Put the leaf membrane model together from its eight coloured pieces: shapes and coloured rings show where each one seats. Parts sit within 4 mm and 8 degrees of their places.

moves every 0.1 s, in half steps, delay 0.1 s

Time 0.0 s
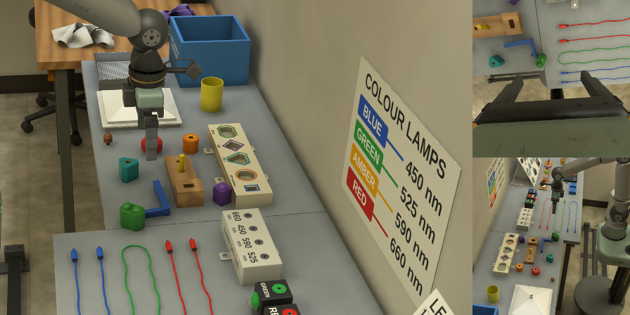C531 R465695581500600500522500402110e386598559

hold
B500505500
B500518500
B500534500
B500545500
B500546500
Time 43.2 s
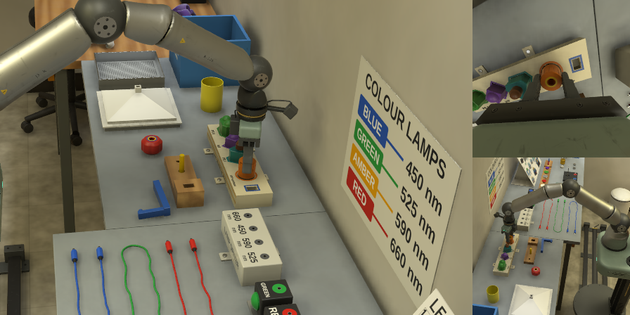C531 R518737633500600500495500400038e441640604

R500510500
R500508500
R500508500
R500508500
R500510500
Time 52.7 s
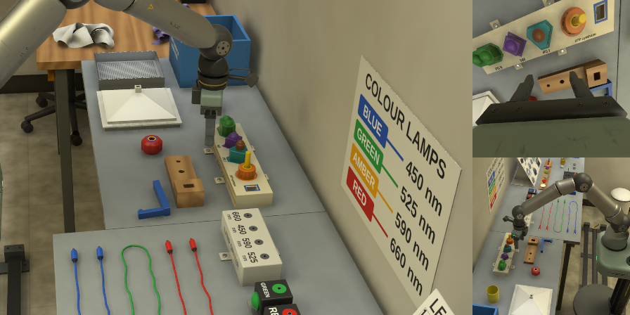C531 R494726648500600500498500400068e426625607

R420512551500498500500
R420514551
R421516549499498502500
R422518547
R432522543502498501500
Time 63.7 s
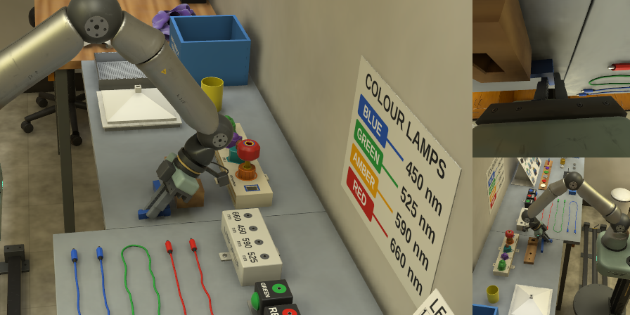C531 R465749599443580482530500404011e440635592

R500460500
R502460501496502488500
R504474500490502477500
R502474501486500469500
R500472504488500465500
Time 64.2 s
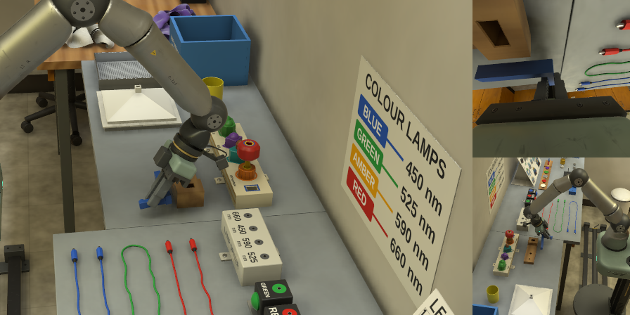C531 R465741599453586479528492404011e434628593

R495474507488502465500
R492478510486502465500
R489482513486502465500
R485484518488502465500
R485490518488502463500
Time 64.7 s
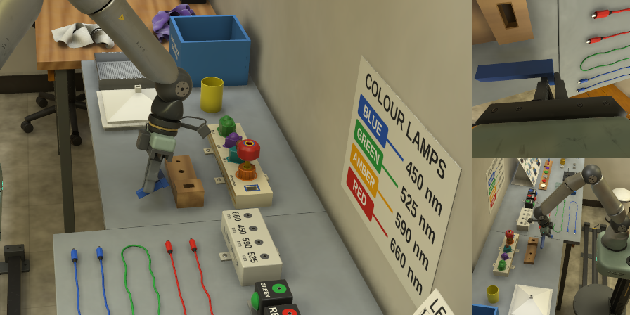C531 R463735601483593468520471406011e417615598

R484494520488500463500
R482498519490500464500
R483500517490502464500
R483504517490502464500e464494531
R485508518490502464500
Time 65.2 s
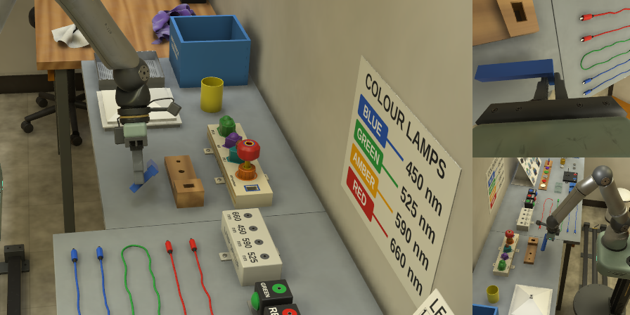C531 R459734606515590458507457410011e403609606

R487512517490502464500
R488516515491502462500
R491522512491502462500
R495524507491502462500
R500522504491500462500
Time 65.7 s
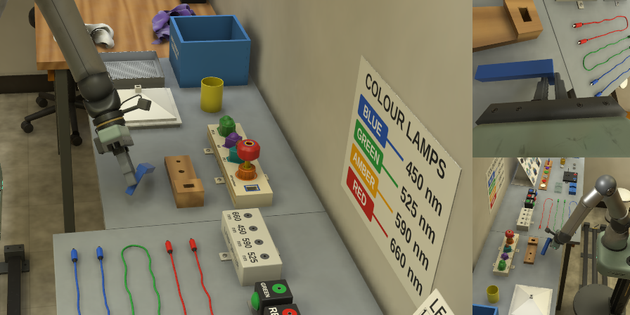C531 R456739610543575450489450414011e395612621

R503518503493500463500
R504514501495500468500
R504508500496500473500
R503502499498500484500
hold
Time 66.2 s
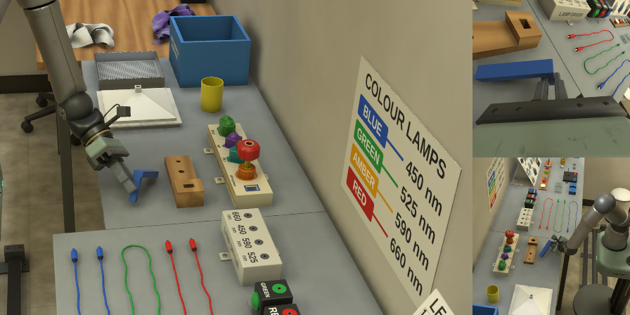C531 R457743611563556446475450417011e390623640

hold
hold
R500502500
R500506500
R498508499
R498508499
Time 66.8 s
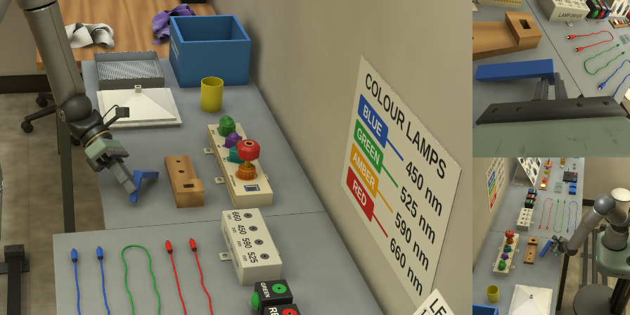C531 R457743611563556446474450417011e390625641

R500508500
R500506500
hold
hold
hold
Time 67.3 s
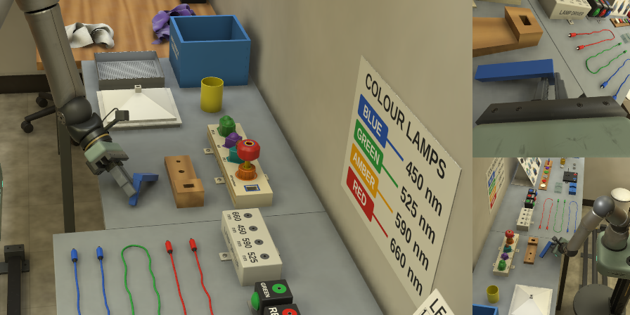C531 R456745610563556446474450417011e390626643

R500498500500500500511
hold
hold
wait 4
R490492509500500500518
R480482518
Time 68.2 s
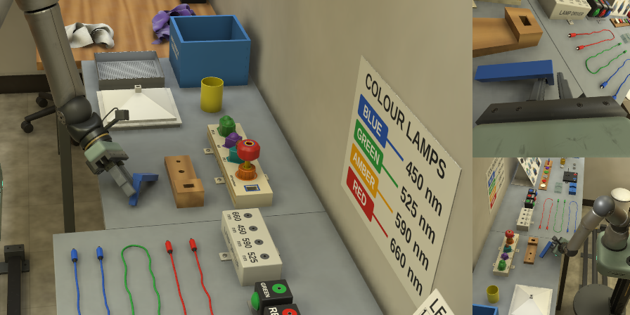C531 R456745611563556446474450417022e390626643

R472472523
R468470526
R474480522500494511500
R487490512500486522500
R496490505501482526500
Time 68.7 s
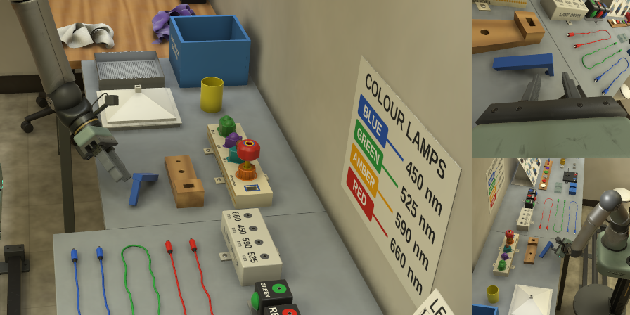C531 R449738617562558448478449417040e385619636

R499488504502478529500
R504488501502476529500
R507488498502476529500
R507490498504476527500
R508490497505474526500
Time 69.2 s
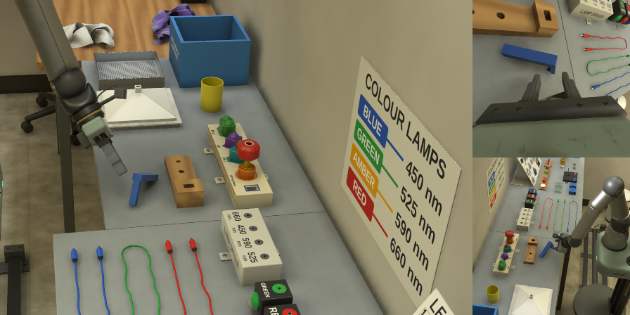C531 R450735617554574461509448415040e386609621

R508492497505472526500
R508492497505472526500
R510492495506472524500
R510490495507472522500
R510490495507470520500
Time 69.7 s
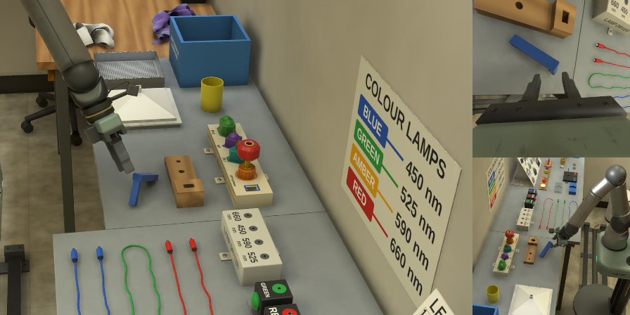C531 R452733616543588478542459419040e388603606

R508492497507468520500
R510492497508468518500
R510492497511468517500
R508490495511468517500
R508490495511468515500
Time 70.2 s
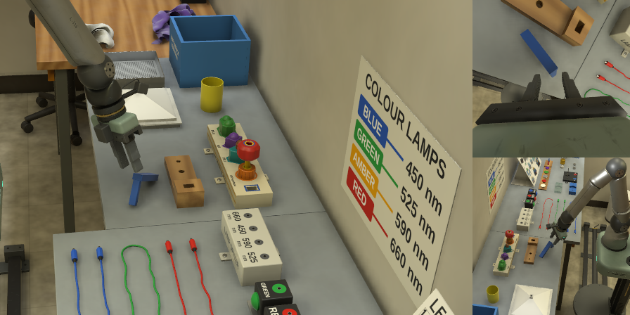C531 R454731615530595496569475432040e390601593

R510492495514468514500
R510492495514468514500
R510494497515466512500
R507496498515468510500
R504498500514472508500
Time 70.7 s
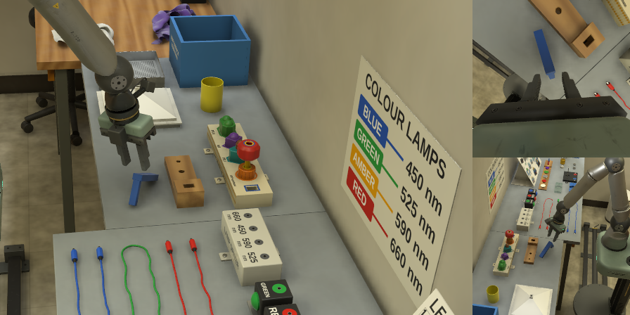C531 R457728614516598515589492454040e395601582

R502502501510476506500
R501502503507486503500
hold
hold
hold
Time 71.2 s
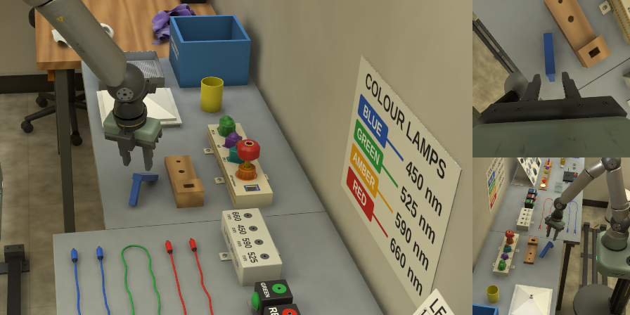C531 R458728614508596525595500470040e399603576

R500520504497500501500
R501536509
R504544512
R500542511
R501536509
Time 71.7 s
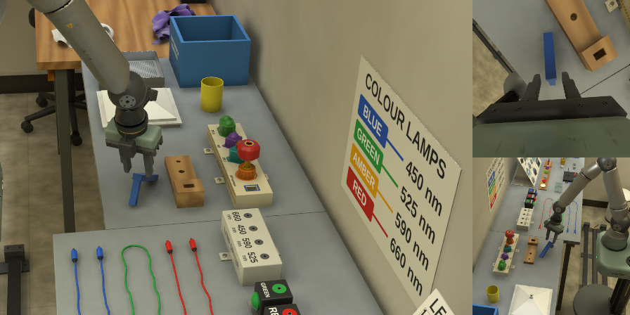C531 R458734616508597524595500470040e405606576

R502524505
R501512503
hold
hold
hold
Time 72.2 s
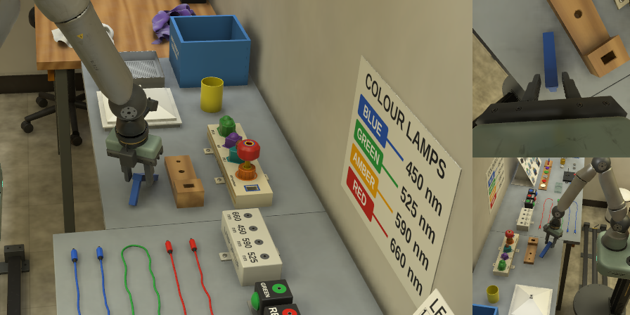C531 R458740618508597524595500470040e411608577

hold
R500500500500500500474
hold
hold
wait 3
R502478501500500500490
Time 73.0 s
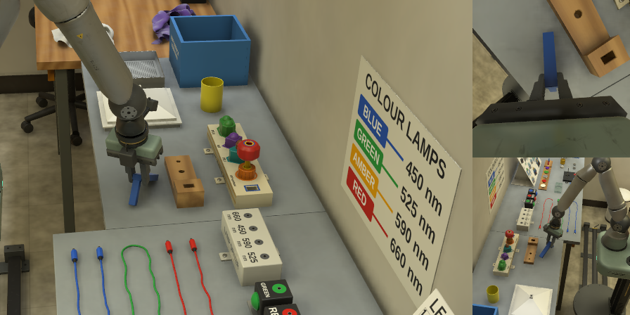C531 R458740618508597524595500470021e410608577

R502458501502502501500
R497456501504512506500
R500462500507522509500
R501458503508528512500
R501454503508532512500
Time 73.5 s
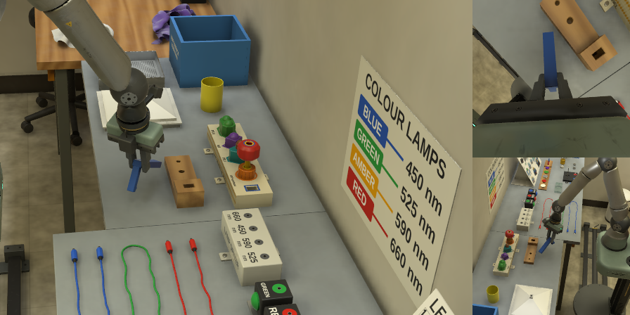C531 R458730618506596527591505459021e403605576

R504452501508532514500
R506452502509532514500
R508452501509532514500
R510452502508532514500
R515454501507532516500
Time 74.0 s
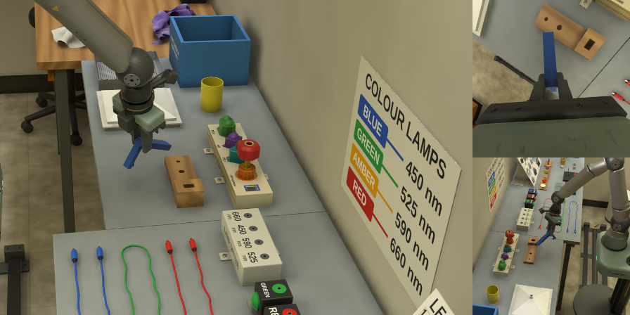C531 R460717618503594533573521434021e395601577

R516454502509532516500
R521456502509532516500
R523458502507532516500
R529464503506530517500
R533468502506530517500
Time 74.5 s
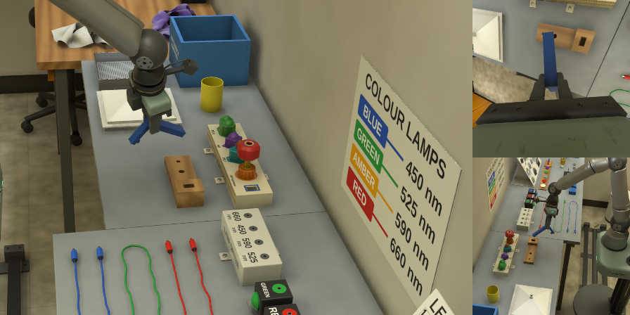C531 R465705619500592539545535418021e392601577

R540474502506530517500
R542478501506530517500
R546486503508532518500
R548492503508532518500
R549496502506530517500
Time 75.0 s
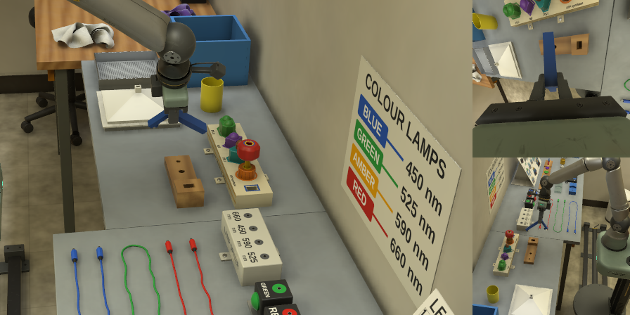C531 R477699619497589545512545412021e399603576

R549498502505530519500
R546500503505530519500
R548500503505528519500
R549500502505528521500
R549500502505530521500
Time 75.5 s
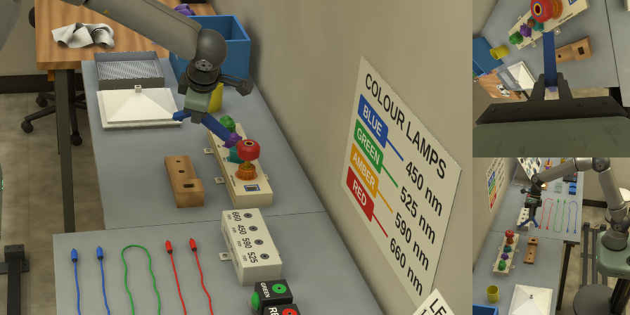C531 R490698620494586551479549415021e412609575

R546498503505530521500
R546498503505528521500
R549502502505528521500
R549504502505528521500
R546506503504528523500
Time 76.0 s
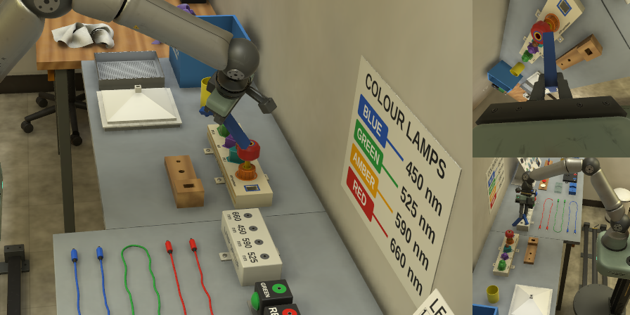C531 R503698620491582557447544428021e424617575

R546510503504528523500
R544516502504528523500
R540522501502526522500
R535528503501526524500
R531534503503526525500
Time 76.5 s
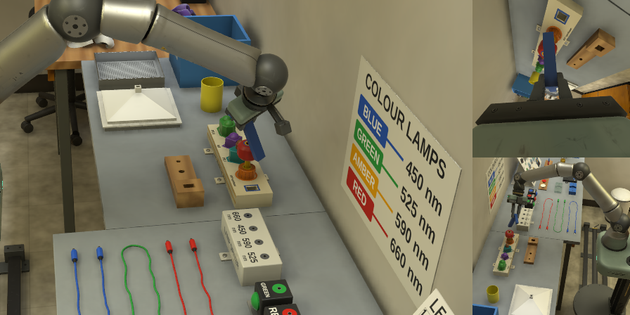C531 R515703621488578562422531446021e435628576

R525540501503526525500
R517542500503526525500
R510540502503526525500
R506536500501524524500
R502526501500522522500
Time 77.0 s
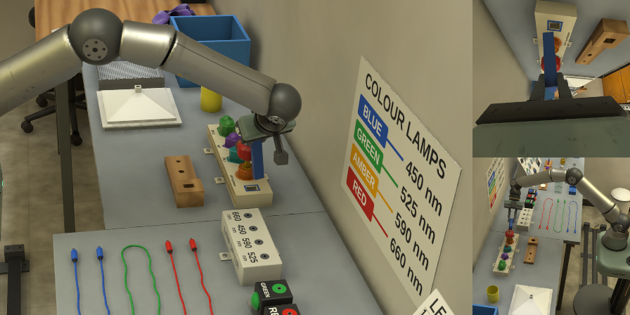C531 R520713621486573567406511468021e444638576

R499516502502518518500
R500510500502510511500
hold
hold
hold
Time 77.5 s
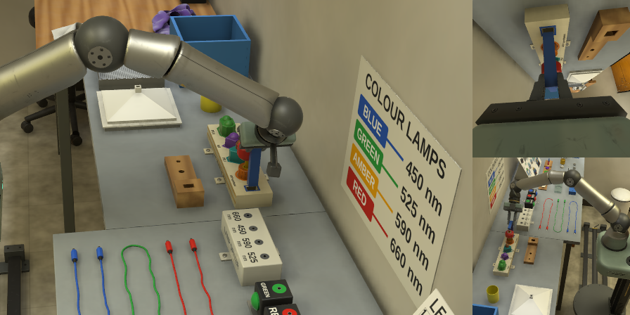C531 R520717622484570569402500478021e446641576

hold
hold
R500504500498502499500
R500508500497504501500
R497510501
R500512500
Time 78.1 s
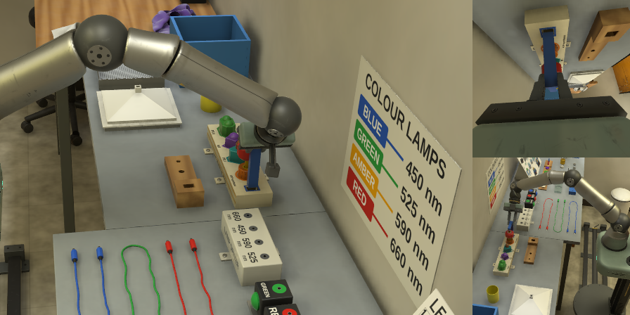C531 R520718622485571569402499480021e446641576

R500510500
R500508500
R500508500
R500510500
R500510500
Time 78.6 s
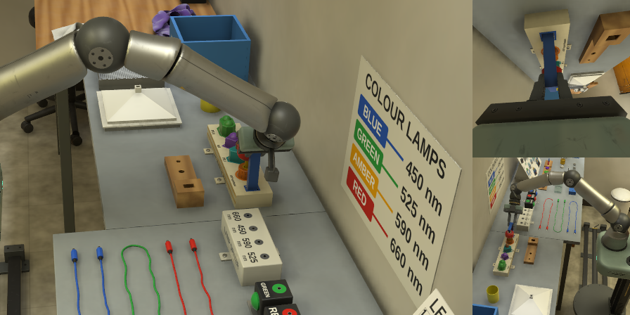C531 R520721622486571569402500480021e446642576

R498510499
R498510499
R500508500
R500506500
hold
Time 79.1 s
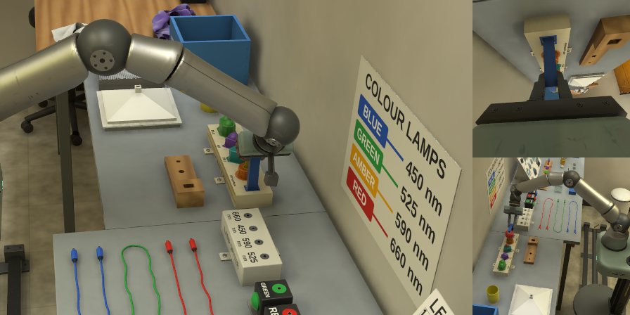C531 R520723622486571569402500480021e447643576

hold
R500502500500500500511
R500500500
hold
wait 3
R501492492
